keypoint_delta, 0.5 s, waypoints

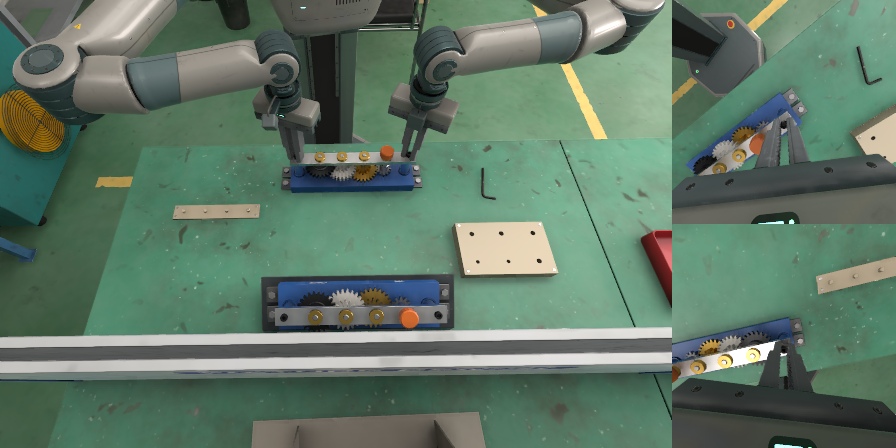R -105 631 499, 0 100 0, -94 0 35, 12. L 171 631 503, 0 100 0, 89 0 -46, 12. Base. Camera 736, -1 90 44, 100 1 0

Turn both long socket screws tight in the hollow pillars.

R502500501469500492529500509 L501500501468500495530500505 B500500500
